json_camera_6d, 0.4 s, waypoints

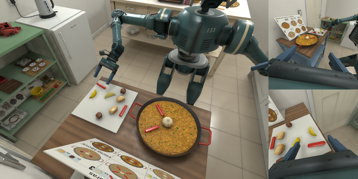R -197 -64 842, -47 88 3, -80 -45 40, 95. L 575 -66 617, -94 29 17, -3 -60 80, 110. Base. Camera 664, -1 -65 -76
{"right": {"position": [-0.197, -0.064, 0.842], "rotation": [-0.364, -0.165, -0.917, -0.801, -0.446, 0.399], "gripper": 0.095}, "left": {"position": [0.575, -0.066, 0.617], "rotation": [-0.333, -0.750, -0.572, -0.033, -0.597, 0.802], "gripper": 0.110}, "base": [0.000, 0.000, 0.000]}

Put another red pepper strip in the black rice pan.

{"right": {"position": [-0.203, -0.059, 0.850], "rotation": [-0.362, -0.168, -0.917, -0.801, -0.447, 0.398], "gripper": 0.095}, "left": {"position": [0.575, -0.066, 0.617], "rotation": [-0.333, -0.749, -0.572, -0.033, -0.597, 0.801], "gripper": 0.110}, "base": [0.000, 0.000, 0.000]}
